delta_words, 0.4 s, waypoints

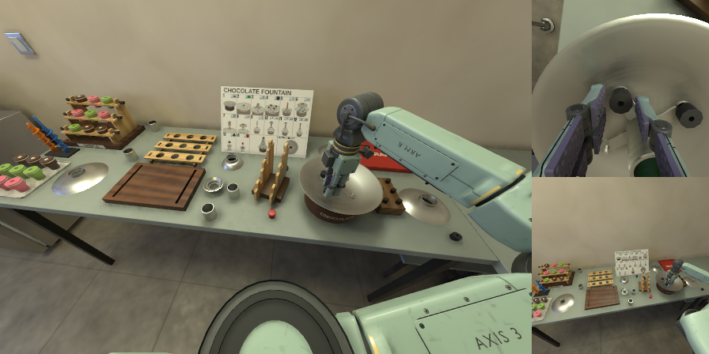R 202 418 372, 0 100 0, -15 0 99, 31. Base. Camera 550, 0 71 70, 100 0 0

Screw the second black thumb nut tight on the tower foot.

R down 6 ccw 53 B500500500
